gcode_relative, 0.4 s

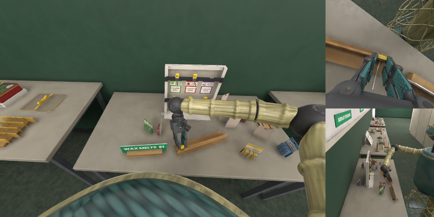R 466 150 60, -28 -36 -89, -79 62 0, 24. Base. Head 33 45. Camera 118 44 688, 59 39 -71, 55 -84 0

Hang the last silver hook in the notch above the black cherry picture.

G91 G1 X-0.4 Y0.7 Z5.9 A-0.1 B0.2 C0.0 S12.4
